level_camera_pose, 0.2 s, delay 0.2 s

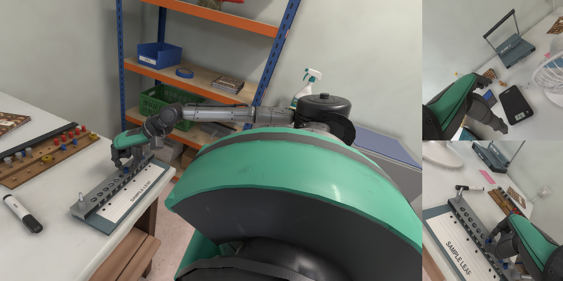R -159 424 426, -5 100 -1, -100 -5 -3, 4, tips 15 33 124, 16 59 126, 7 45 63, -11 42 56, -22 41 51. L -472 96 -188, 0 100 0, 95 0 -32, 96, tips 15 12 123, 21 -106 124, 4 -106 125, -13 -107 122, -28 -104 102. Base. Head -72 30. Camera 1228, 12 55 83, 98 -21 0
R460606356495600499400495497004t500500500i500500500m500500500r500500500l500500500 L382524203500600500595500468096t500500500i500500500m500500500r500500500l500500500 B500500500 E500500

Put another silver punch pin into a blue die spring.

R459603357495600499400495497015t500493500i499508500m499499509r501497505l501498506
